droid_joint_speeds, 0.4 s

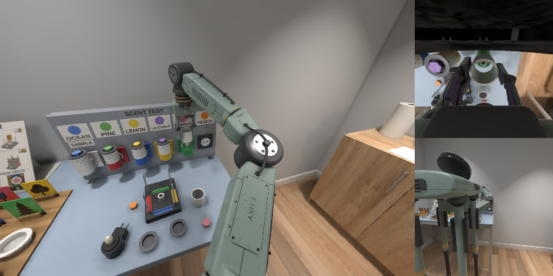R joints 49 108 -68 72 99 -110 29, 796 -107 206, 10 0 -99, -2 -100 0, 51. Torso joints 546. Base. Camera 242 -28 500, 82 -27 -51, -31 -95 0

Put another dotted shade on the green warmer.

[0.05, -0.09, -0.01, 0.14, -0.04, 0.05, 0.06, 0.61, 0.000, 0.000, 0.000, 0.000]
